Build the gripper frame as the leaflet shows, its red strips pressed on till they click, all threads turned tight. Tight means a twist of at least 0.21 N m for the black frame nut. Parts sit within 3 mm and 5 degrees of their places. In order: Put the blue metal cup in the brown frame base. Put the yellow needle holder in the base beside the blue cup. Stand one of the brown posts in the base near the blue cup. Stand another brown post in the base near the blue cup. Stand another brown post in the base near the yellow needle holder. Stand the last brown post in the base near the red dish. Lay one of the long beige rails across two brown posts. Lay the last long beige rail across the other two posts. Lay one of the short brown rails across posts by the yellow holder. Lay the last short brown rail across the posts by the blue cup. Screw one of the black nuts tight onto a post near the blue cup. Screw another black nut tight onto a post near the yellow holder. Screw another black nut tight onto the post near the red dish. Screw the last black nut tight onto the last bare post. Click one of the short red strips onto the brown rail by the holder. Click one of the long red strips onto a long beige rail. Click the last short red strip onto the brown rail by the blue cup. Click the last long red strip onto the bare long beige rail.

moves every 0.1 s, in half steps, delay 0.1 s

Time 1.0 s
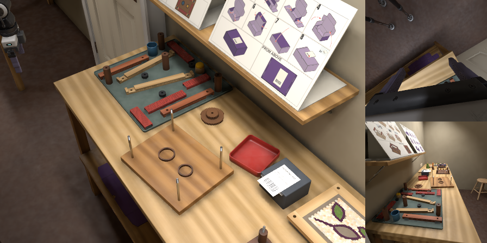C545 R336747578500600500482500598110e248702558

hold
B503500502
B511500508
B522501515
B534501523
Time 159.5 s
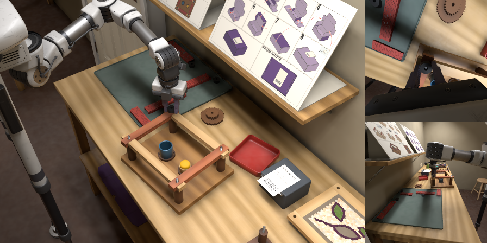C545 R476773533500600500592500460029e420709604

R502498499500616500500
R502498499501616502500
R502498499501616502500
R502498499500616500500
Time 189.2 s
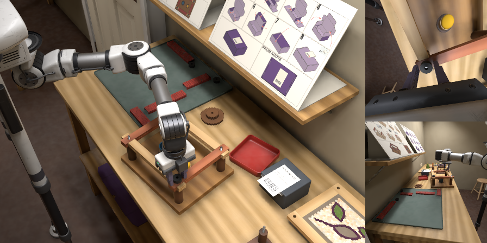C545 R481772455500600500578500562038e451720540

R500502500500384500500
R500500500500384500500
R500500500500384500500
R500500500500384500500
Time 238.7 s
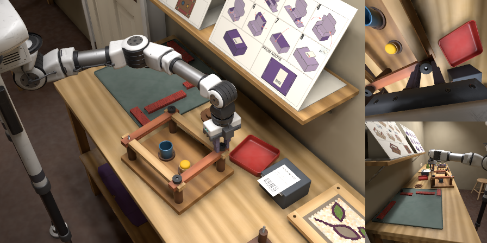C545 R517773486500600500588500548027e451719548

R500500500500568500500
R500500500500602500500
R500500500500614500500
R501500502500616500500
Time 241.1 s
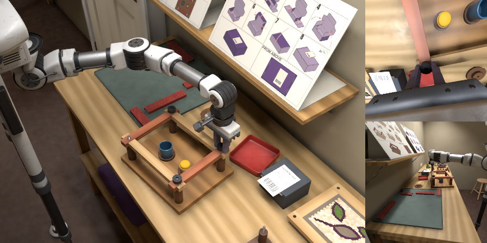C545 R517773486500600500442500582027e451721548

R500498500500616500500
R500498500500616500500
R500498500500616500500
R500498500500592500500
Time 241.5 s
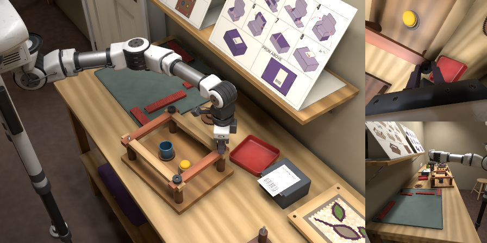C545 R517773486500600500522500598027e451721548

R500498500500548500500
hold
hold
hold
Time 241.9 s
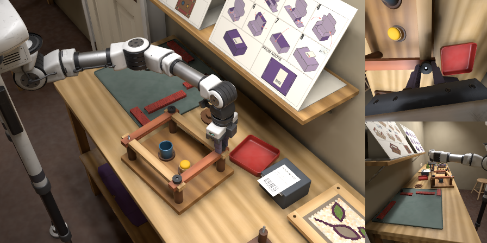C545 R517773486500600500560500580027e451721548

R500496500500500500510
hold
hold
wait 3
R500502500500474500500
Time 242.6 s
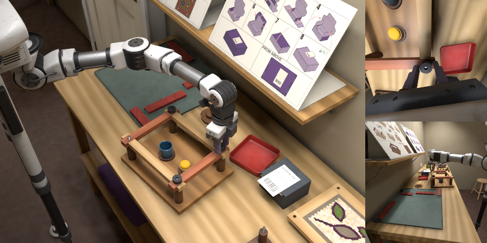C545 R517772486500600500560500580037e451721548

R500502500500430500500
R500502500500398500500
R500500500500386500500
R500500500500384500500
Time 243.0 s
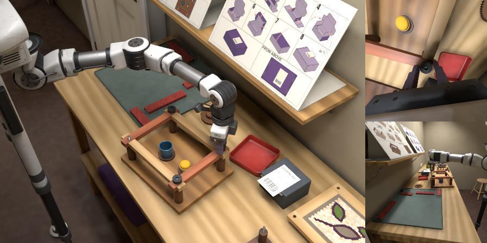C545 R517773486500600500522500598037e451721548

R500500500500384500500
R500500500500384500500
R500500500500384500500
R498500501500384500500
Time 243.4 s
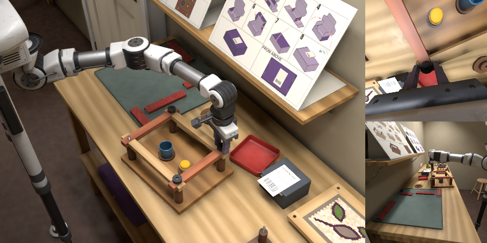C545 R517773486500600500442500581037e451720548

R498500501500384500500e499506503
R500500500500384500500
R500502500500384500500
R500500500500384500500
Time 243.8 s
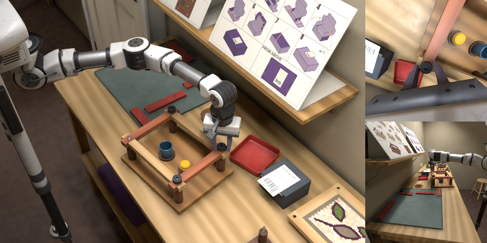C545 R517773486500600500401500511037e451721548

R500500500499384498500
R500500500499384498500
R500500500500384500500
R500500500500384500500
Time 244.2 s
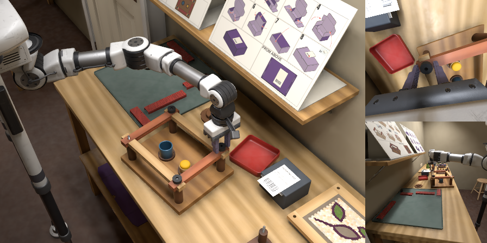C545 R517773486500600500425500434037e451720548

R500500500500384500500
R500500500500384500500
R500500500500384500500
R500500500500384500500
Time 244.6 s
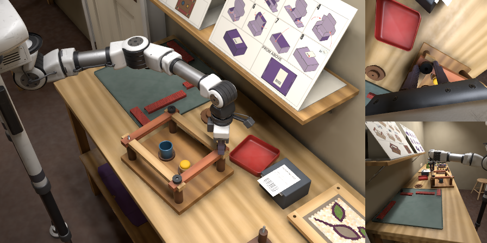C545 R517773486500600500499500400037e451720548

R500498500500384500500
R502498499500384500500
R502500499500384500500e501502497
R500500500500384500500
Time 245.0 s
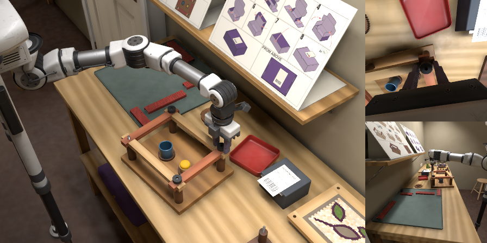C545 R517773486500600500574500432037e451719548

R498500501500384500500
R500500500502384499500
R500500500500384500500
R500500500500410500500
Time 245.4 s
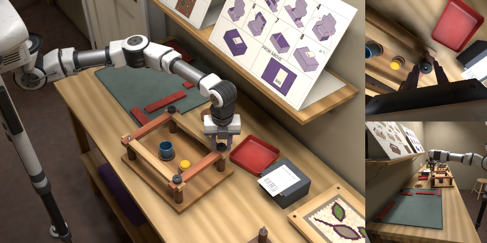C545 R517773486500600500600500509037e451719548

R500500500500454500500
hold
R500500500500498500500
hold
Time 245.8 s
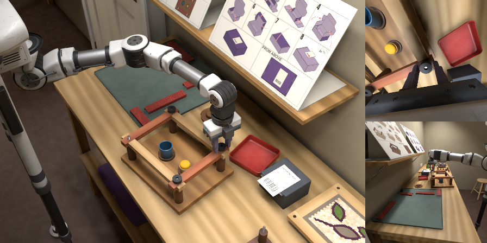C545 R517773486501600500587500549037e451718548

hold
R500500500500502500479
hold
R500500500500500500500
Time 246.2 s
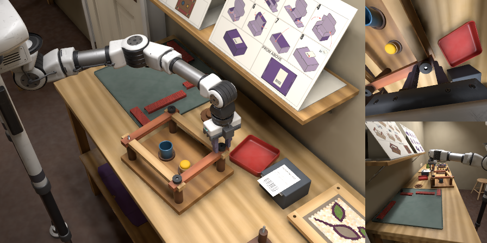C545 R517773486501600500587500549037e451718548

hold
hold
hold
R500500500500524500500
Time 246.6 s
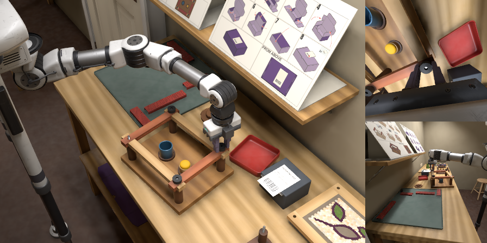C545 R517773486500600500587500549029e450718548

R500500500500570500500
R500500500500604500500
R500500500500614500500
R500500500500614500500
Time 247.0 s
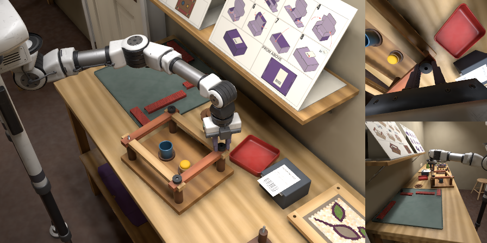C545 R517773486500600500600500508029e451719548

R501500502500616500500
R501500502500616500500
R501500502500616500500
R502500499500616500500
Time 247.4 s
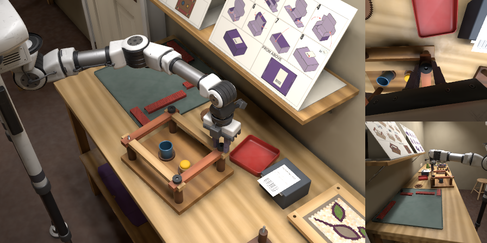C545 R517773486500600500573499432029e451719548

R502500499500616500500
R502500499500616500500
R503500501500616500500
R502500499500616500500
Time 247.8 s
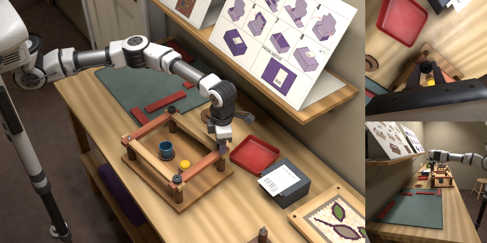C545 R517773486500600499499499400029e451719548

R502500499502616499500
R502500499502616499500
R502500499502616499500e502510496
R502500499502616499500
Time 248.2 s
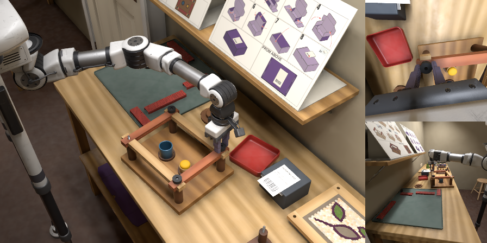C545 R517773486500600499425500434029e451720548

R502500499502616499500
R502500499502618499500
R502500499500618500500
R502500499500616500500
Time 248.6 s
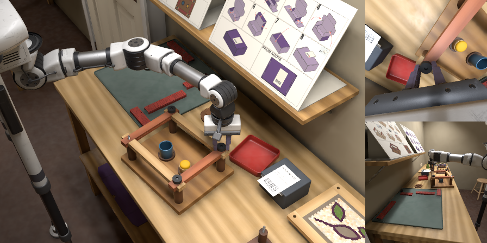C545 R517773486500600500401500512029e451721548

R502500499500616500500
R502498499500616500500
R500498500500616500500
R500498500500616500500
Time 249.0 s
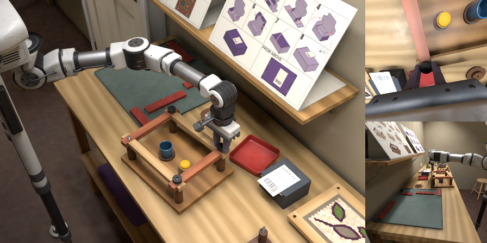C545 R517773486500600500442500582029e451721548

R500498500500616500500
R500498500500616500500
R500498500500616500500
R500498500500592500500
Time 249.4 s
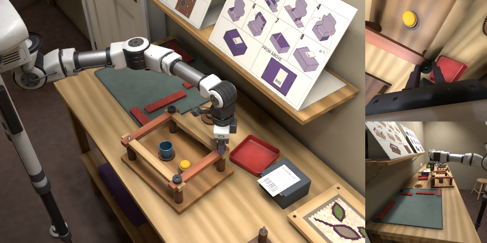C545 R517773486500600500522500598029e451721548

R500498500500548500500
hold
hold
hold
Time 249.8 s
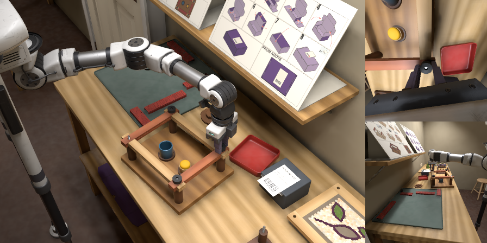C545 R517773486500600500560500580029e451721548

R500498500500500500510
R500498500500500500508
hold
hold
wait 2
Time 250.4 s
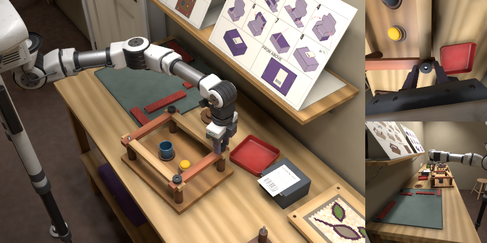C545 R517772486501600500560500580039e451721548

R500502500500476500500
R500500500500432500500
R500500500500400500500
R500500500500390500500
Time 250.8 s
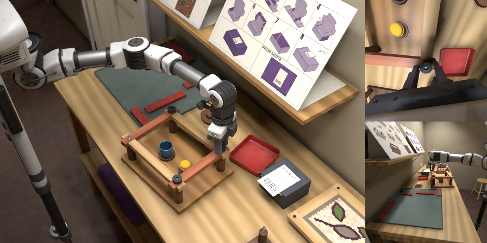C545 R517773486500600500541500591037e451721548

R500500500500390500500e498504501
R500500500500390500500
R500502500500390500500
R500500500500390500500
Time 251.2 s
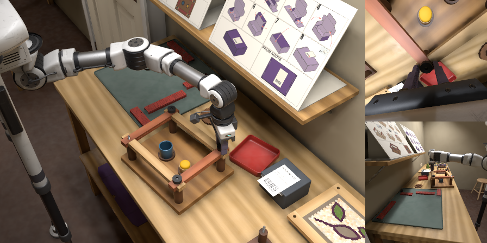C545 R517773486500600500464500593037e451721548

R500500500500390500500
R500500500500388500500
R500500500500388500500
R500500500500390500500
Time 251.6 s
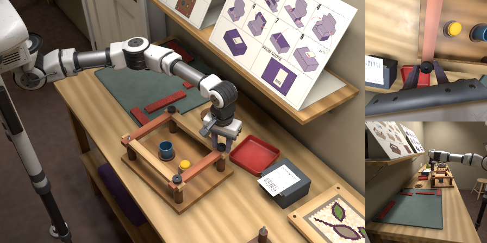C545 R517773486500600500408500539037e451720547

R500500500499390498500
R500500500499390498500
R498500501500388500500e499504503
R500500500500388500500
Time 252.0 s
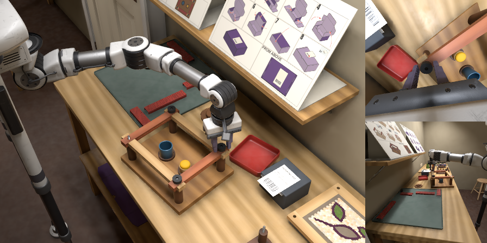C545 R517773486500600500408500462037e451720548

R500500500500390500500
R500500500500390500500
R500500500500390500500
R500500500500390500500
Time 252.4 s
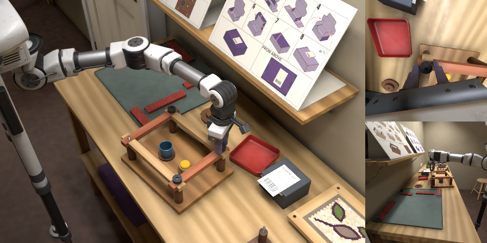C545 R517773486500600500463500407037e451720548

R500500500500388500500
R500500500500388500500
R500498500500390500500
R500498500502390499500
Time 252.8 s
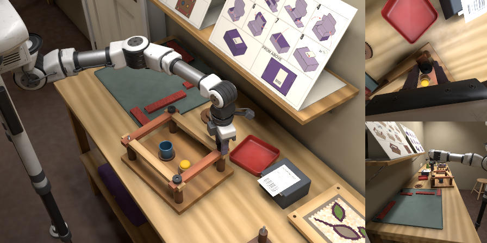C545 R517773486500600500541500409037e451720548

R500500500502390499500e500506500
R499502498500390500500
R500502500500412500500
R500500500500454500500
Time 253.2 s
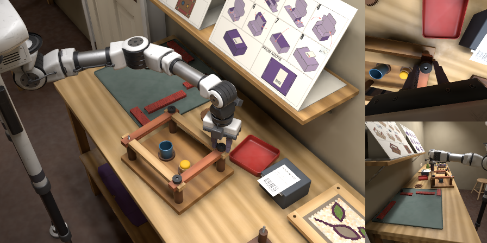C545 R517773486500600500594500465037e451720548

hold
R500500500
hold
hold
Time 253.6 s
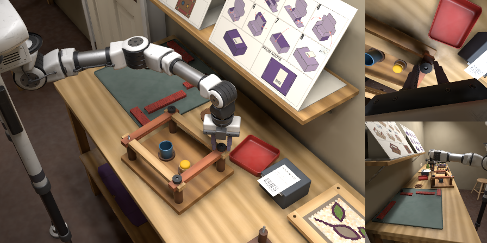C545 R517773486500600500599500485037e451720548

hold
R500502500
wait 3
R500500500500500500479
hold
hold
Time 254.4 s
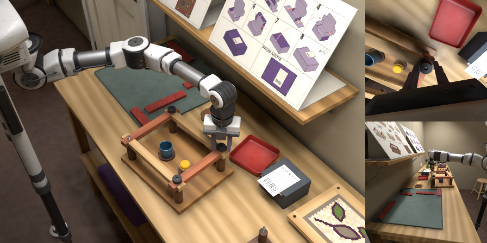C545 R517773486500600500599500485037e451720548

hold
hold
hold
R500500500500524500500
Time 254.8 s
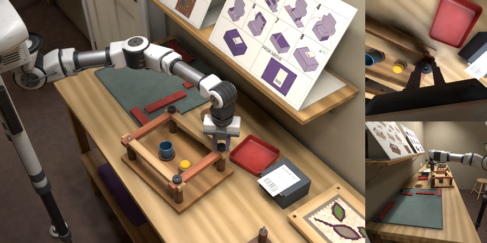C545 R517773486500600500599500485027e451720548

R500500500500566500500
R500500500500598500500
R500500500500608500500
R500500500500608500500
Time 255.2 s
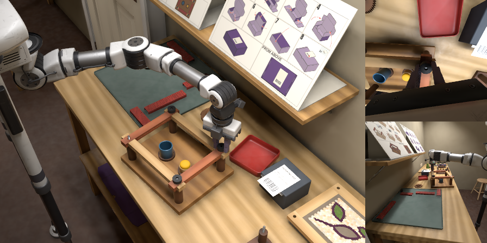C545 R517773486500600500579500439027e451720548

R500500500500610500500
R500500500500610500500
R502500499500610500500
R502500499501610502500
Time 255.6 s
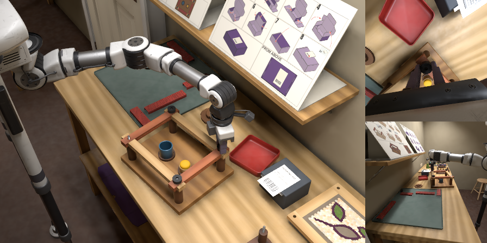C545 R517773486500600500513500401027e451720548

R502500499501610502500
R500498500501610502500
R500498500500610500500
R502498499500610500500
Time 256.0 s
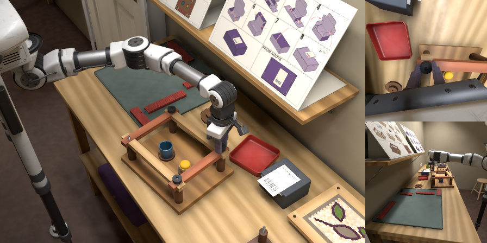C545 R517773486500600500438500421027e451720548

R502498499501610502500
R502498499501610502500
R502498499500610500500
R500498500500610500500
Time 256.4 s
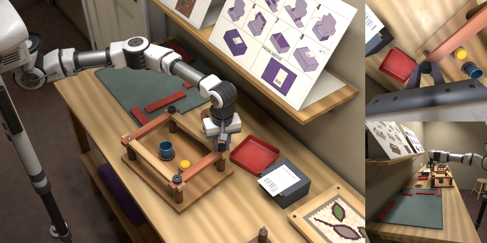C545 R517773486500600500401500488027e451720548

R500498500500610500500
R502498499500610500500
R502498499500610500500
R502498499500610500500
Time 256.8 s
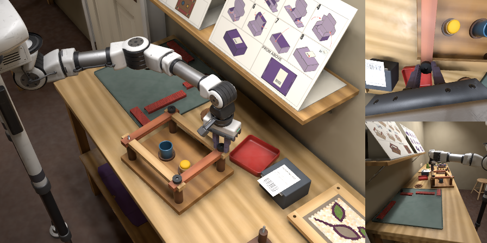C545 R517773486500600500422500563027e451721548

R500498500500610500500
R500498500500588500500
R500498500500546500500
hold
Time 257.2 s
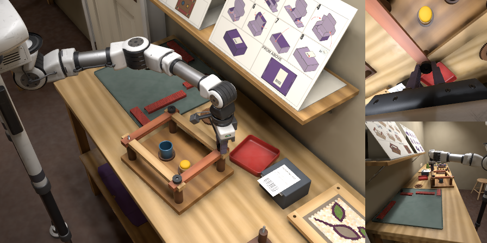C545 R517773486500600500477500597027e451721548

hold
R500498500502504499519
hold
hold
R500498500500502500500
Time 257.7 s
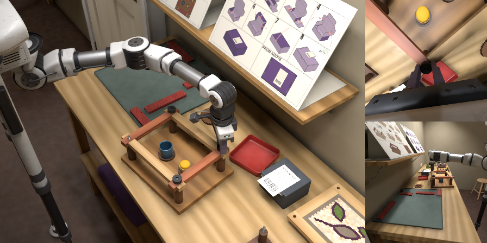C545 R517773486501600500479500598027e451721548

hold
hold
R500498500
R500480504
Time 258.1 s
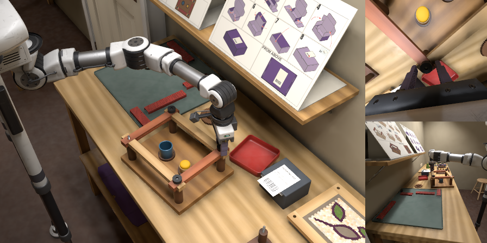C545 R517773486501600500480500598046e451720548

R498464513
R493462542501500497500e491486543
R486474572501500494500e483492579
R479494598503500493500e475502603
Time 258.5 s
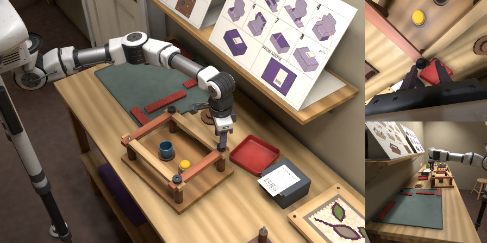C545 R516767492502600500480500598046e450718551

R471512605502500492500e465508614
R464528605500500493500
R460538603501500494500
R457546597503502493500
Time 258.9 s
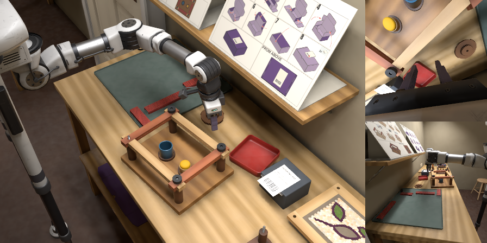C545 R510770514508600501480500598046e443719575

R457552593502502492500
R458556592502500492500
R463556592502500492500
R468558593502500492500
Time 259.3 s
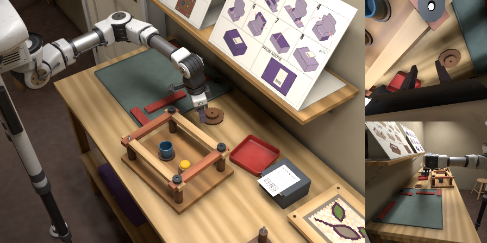C545 R502781534514599503481500598046e431724595

R476556597502500492500
R486552603502500492500e435530555
R500544606502500492500e439530545
R514532606502500492500
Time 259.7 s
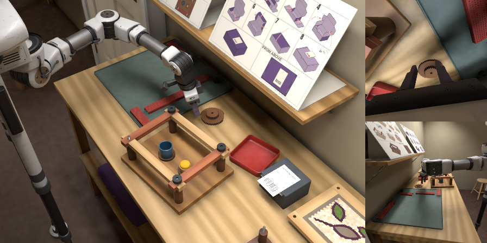C545 R498792554521598504481500598046e417730608

R525522609502500492500
R535514610502500492500
R544504609502500492500
R551498608503500493500
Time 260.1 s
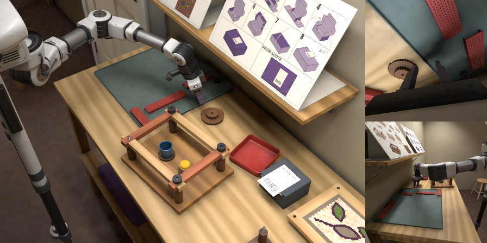C545 R504797577526596505481500598046e408733614

R555494603503500493500e503508498
R557490599
R553488592502500496500
R543488572
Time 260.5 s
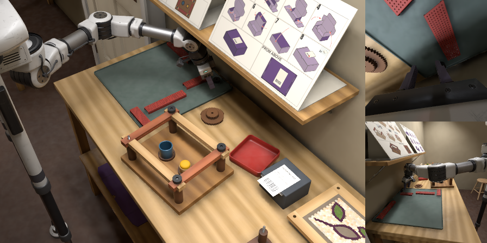C545 R516795599530595506481500598046e409734614

R531496549
R518500524
hold
hold
